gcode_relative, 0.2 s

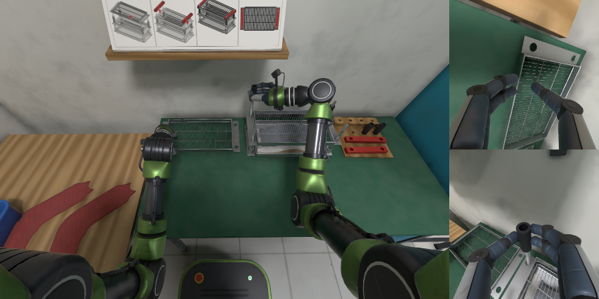R 711 -114 1024, 75 52 -41, 57 -82 -1, 16, tips 0 -16 145, 12 17 146, -12 17 146. L 585 213 853, 38 5 -93, 91 14 38, 22, tips 0 20 146, 12 -18 147, -12 -19 146. Base. Head 0 55. Camera 106 0 1509, 57 0 -82, 0 -100 0

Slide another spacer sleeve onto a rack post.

T1 G91 G1 X0.2 Y-0.1 Z-4.8 A0.0 B0.0 C0.0 S1.3
T2 G91 G1 X0.0 Y0.0 Z0.0 A0.0 B0.0 C0.0 S22.5
